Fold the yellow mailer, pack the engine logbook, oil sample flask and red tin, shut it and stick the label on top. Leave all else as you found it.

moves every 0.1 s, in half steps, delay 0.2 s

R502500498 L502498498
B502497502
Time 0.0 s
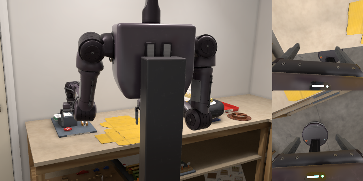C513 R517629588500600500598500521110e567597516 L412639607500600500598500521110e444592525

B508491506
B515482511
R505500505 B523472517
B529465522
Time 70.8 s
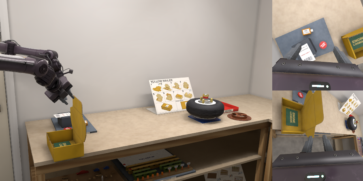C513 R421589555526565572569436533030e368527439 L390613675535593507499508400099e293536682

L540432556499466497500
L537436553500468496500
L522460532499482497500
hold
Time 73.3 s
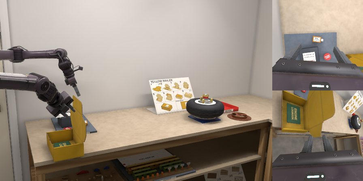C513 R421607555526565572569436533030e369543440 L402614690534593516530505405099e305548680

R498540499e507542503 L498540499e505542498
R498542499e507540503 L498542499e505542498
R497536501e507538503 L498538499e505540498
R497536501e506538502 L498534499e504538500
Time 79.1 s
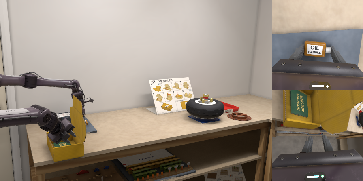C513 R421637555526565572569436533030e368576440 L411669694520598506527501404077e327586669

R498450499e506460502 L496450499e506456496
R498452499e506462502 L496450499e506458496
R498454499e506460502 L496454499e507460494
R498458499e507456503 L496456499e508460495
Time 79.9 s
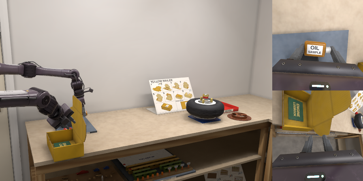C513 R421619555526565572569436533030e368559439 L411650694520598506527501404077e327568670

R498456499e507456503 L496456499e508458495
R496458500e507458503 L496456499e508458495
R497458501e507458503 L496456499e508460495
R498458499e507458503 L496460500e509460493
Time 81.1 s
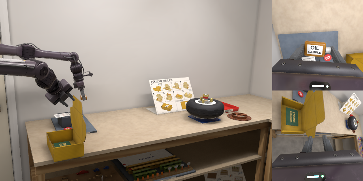C513 R421591555526565572569436533030e368530439 L411622694520598506527501404077e327540670

hold
hold
hold
L469514469
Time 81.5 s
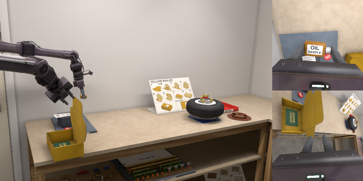C513 R421589555526565572569436533030e368527440 L411620694520598506527501404077e327537669

L444530440
L433536429
L431534428498500499500
L434536427
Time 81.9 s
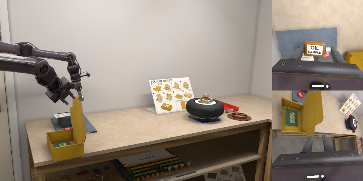C513 R421589555526565572569436533030e368527440 L405623688520598507527501404077e319540674

L436534428e457514511
L436530428e460508510
L436528426e463510507
L438528422
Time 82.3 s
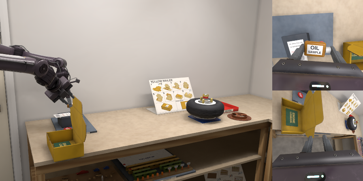C513 R421589555526565572569436533030e368527440 L391631672520598506527500404077e306544678

L445526421
L460522414
R498498499 L478520406
L503518403
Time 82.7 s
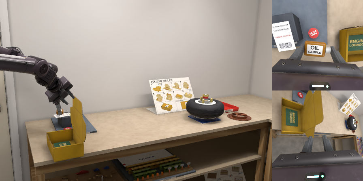C513 R421589555526565572569436533030e368527440 L378638655520598506527500404077e298547679

L524514404e570528469
L536510407e579526462
L543508411e578526453
L545508412e577526446
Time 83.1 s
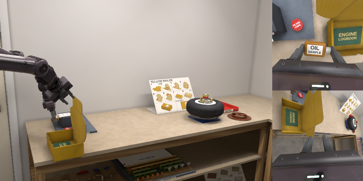C513 R421589555526565572569436533030e369527440 L378642634520598506527500404077e307553674

L543510411e575524439
L543510411e572520436
L545508412
L546508413
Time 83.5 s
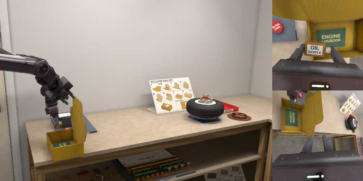C513 R421589555526565572569436533030e368527440 L388645614520598506527500404077e324559663

L542508420
L523504451
L504498484
hold
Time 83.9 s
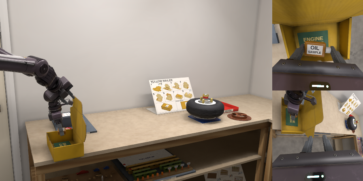C513 R421589555526565572569436533030e368527440 L399647595520598506527501404077e338563646

hold
hold
hold
L500500500
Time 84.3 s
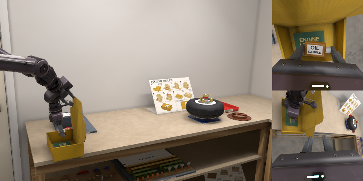C513 R421589555526565572569436533030e369527440 L400647593520598506527500404077e339563645

hold
hold
hold
L499544504
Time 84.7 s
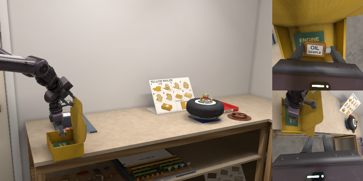C513 R421589555526565572569436533030e368527440 L400647593520598506527500404077e339563645

L500588504
L500596504e497526473
L500582504501500498513e499520474
L497548501e500514483
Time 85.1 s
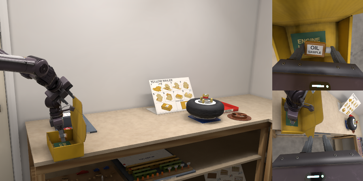C513 R421589555526565572569436533030e368527440 L400657593519598506527500404077e338566642

L496516500498500499500
hold
L497498501
hold
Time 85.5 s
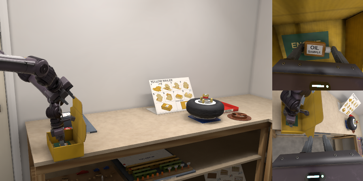C513 R421589555526565572569436533030e368527440 L401669594520598506527500404090e338569639

hold
hold
hold
L492454499
L488410498
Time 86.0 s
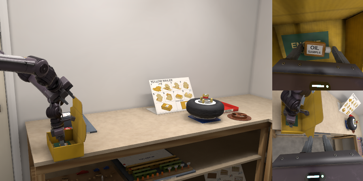C513 R421589555526565572569436533030e368527440 L401669594520598506527500404090e338569639

L484396507500502500500e502466533
L478406519502504501494
L466438549502514505500
L455472579503526508500
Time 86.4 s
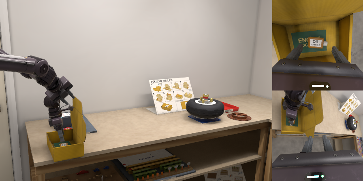C513 R421589555526565572569436533030e368527440 L398651594520598505526500403090e337565645

L451490595503532510500
L450496597503532510500
L451496595503532510500e450468558
L451496593503532510500e450466552
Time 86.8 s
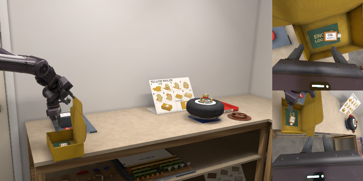C513 R421589555526565572569436533030e369527440 L389645611515599504507503400084e329560658

L451496593503532508500e446470546
L455498594502532507500e446472539
L466498599501532509500
L482498602501532509500
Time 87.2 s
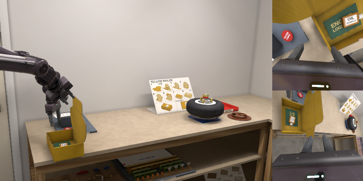C513 R421589555526565572569436533030e368527440 L379645632510599503482505402084e317553670

L504500600499532508500
L525504595499532508500
L545512584500530506500
L553528568500528506500
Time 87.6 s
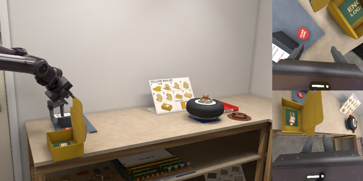C513 R421589555526565572569436533030e368527440 L377645654504600501458502409084e309547676

L536558540500518504500
L515578517
L500556504
L496518500
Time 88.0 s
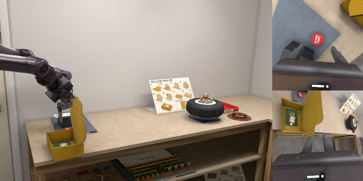C513 R421589555526565572569436533030e368527440 L386655667499600499444499417084e320549670

hold
hold
L501522496
L505546491
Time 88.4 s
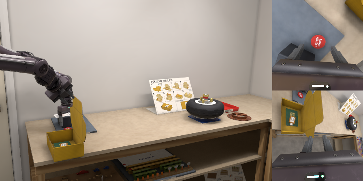C513 R421589555526565572569436533030e368527440 L386659667500600500444500417084e322553667

L504548491
L501536496501500498466
L496522500
L496508500
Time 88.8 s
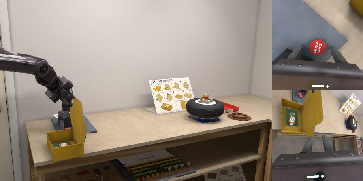C513 R421589555526565572569436533030e368527440 L388668666500600500444500417084e325557663

hold
hold
hold
hold
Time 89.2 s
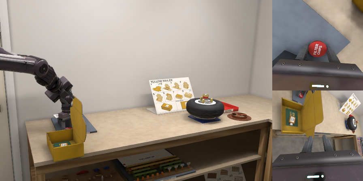C513 R421589555526565572569436533030e368527440 L388670666500600500444500417053e326558662

hold
L496498500500500500497
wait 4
L491458496502500494500
L486414492508500486500
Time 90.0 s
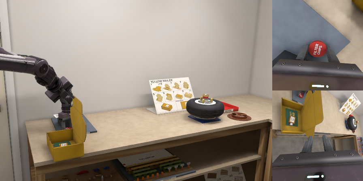C513 R421589555526565572569436533030e368527440 L388670666500600500444500417052e326558662

L480396490512500481500
L472400483510500478500
L459426461506500485500
L448458435500500496500
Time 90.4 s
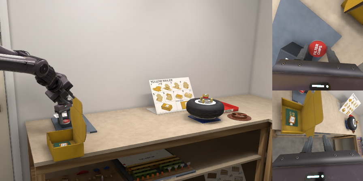C513 R421589555526565572569436533030e368527440 L384653664511599507444512418052e314551672

L458484413496500499500
L479496400494500498500
L502502394
L522504397496500500500
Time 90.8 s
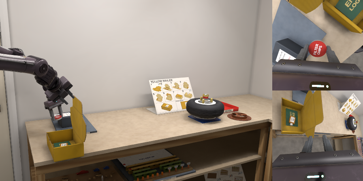C513 R421589555526565572569436533030e368527440 L376645649516598507445515418052e303548677

L540506402494500500500e573524462
L547508407
L549506407496502499500
L547504411494502498500
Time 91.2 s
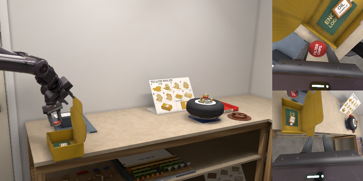C513 R421589555526565572569436533030e368527440 L382646626516599503445512417052e314554671

L528502444
L507500481
hold
hold
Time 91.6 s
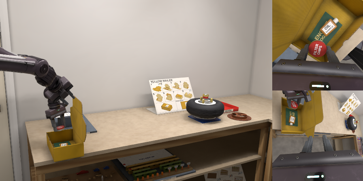C513 R421589554526565572569436533030e368527440 L391647611517599501445510417052e327559661

hold
hold
L500530500501500509500
L501562503500500517500
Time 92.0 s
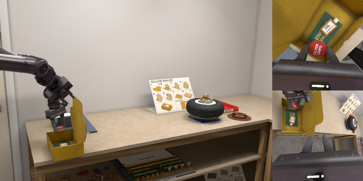C513 R421589555526565572569436533030e368527440 L391647611517598500445510417052e327559661

L501572503498500521500
L500568504499500519500
L497562503499500513500e528514455
L497548501500500504516e517512466
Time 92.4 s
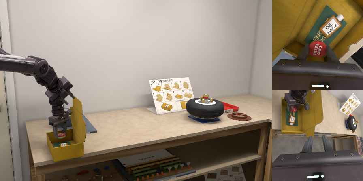C513 R421589555526565572569436533030e368527440 L392660611504600500444502417052e332562654

L497526501
L496508500500500500500
hold
L499498502
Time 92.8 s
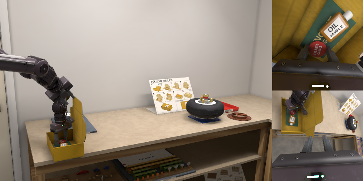C513 R421589555526565572569436533030e368527440 L392670612500600500444500417052e335565647

hold
hold
hold
hold
hold
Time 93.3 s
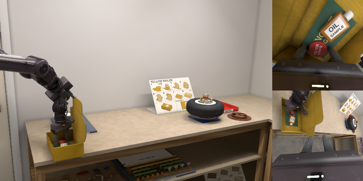C513 R421589555526565572569436533030e368527440 L392670612500600500444500417068e335565647

hold
hold
L495498502
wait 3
R499500513497500507522 L496456499501500487500
